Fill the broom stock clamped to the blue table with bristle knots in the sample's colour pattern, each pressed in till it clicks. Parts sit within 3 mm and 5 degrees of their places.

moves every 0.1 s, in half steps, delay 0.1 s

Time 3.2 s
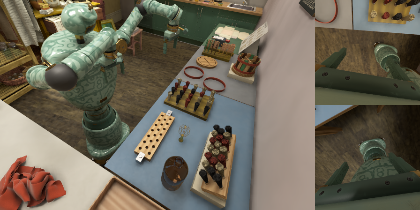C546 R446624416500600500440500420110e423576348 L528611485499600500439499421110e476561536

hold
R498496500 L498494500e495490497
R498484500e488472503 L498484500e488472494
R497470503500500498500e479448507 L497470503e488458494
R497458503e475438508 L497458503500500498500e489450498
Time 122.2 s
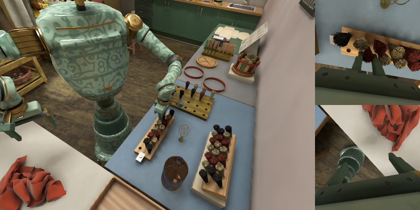C546 R388630329500600499419500441110e316566339 L514659373500600499452499412024e532609444

hold
L500510500
L498498501
L498494501
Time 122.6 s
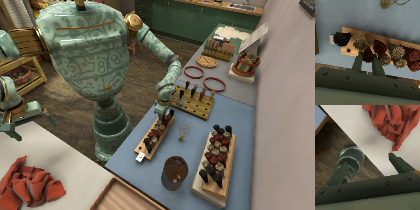C546 R388630328500600500419500442110e317566339 L514659373500600499452499412024e532609444

hold
hold
hold
L498494501502500499510
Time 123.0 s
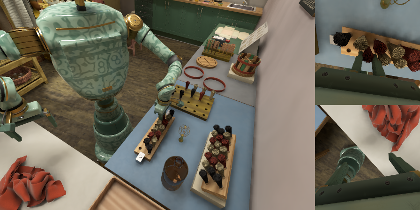C546 R388630328500600500419500442110e316566339 L514659373500600499452499412024e533609444

L498494501502500499506
L499492503
L504468507
L510444517500500500512e519472510
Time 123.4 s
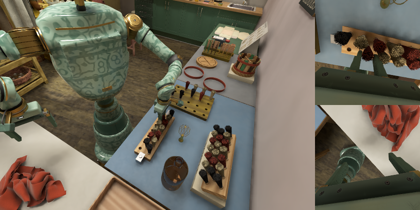C546 R388630328500600500419500442110e316566339 L514657374500600500452500412030e533608444

L526452545e526474541
L543474574e528478576
L552494590e525484594
L553502592e518486598
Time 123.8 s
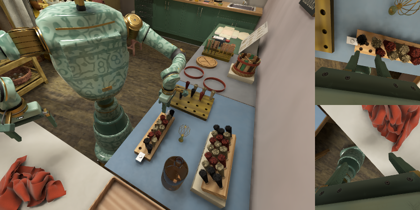C546 R388630328500600500419500441110e316566339 L521649385500600499452500412042e538603453

L552506590
L552506590
L553508592
L553506592501500502500
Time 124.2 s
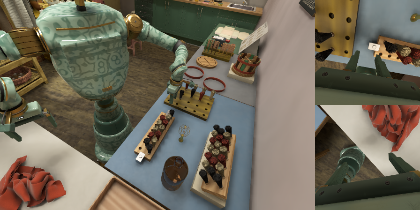C546 R388630328500600500419500442110e316567339 L533650404500600499452500412042e541599474

L554506589
L553506587
L545506578
L538504566
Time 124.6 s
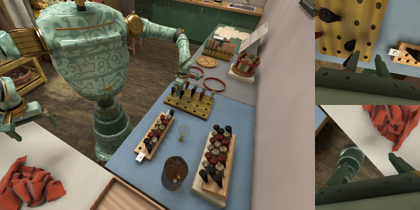C546 R388630328500600500419500442110e316567339 L544652423500600500452499412042e539588493

L528502548
L519500533
L510500517
hold
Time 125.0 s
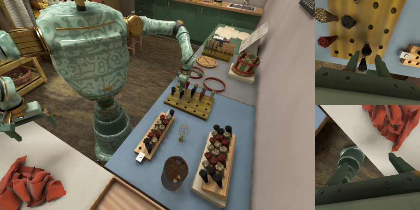C546 R388630328500600500419500442110e316567339 L550652432500600500452500412042e538579502

hold
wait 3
L499500498
hold
hold
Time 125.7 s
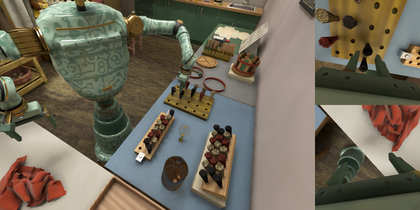C546 R388630328500600500419500442110e316566339 L550652432500600500452500412042e537578502

hold
L500518500
L501538502
L501540502
L500528500
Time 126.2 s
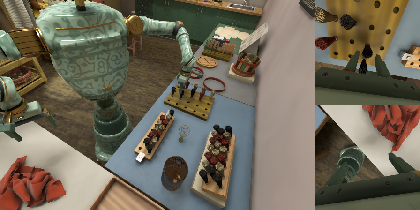C546 R388630328500600500419500442110e316566339 L550656432500600500452500412042e538580501

L498514501
L498504501
hold
L500500500500500500460
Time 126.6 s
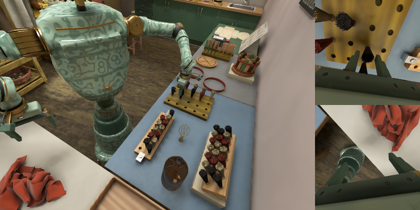C546 R388630328500600500419500442110e316566339 L550660432500600500452500412042e538582501

L500500500500500500460
L500500500500500500475
hold
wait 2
L500472500
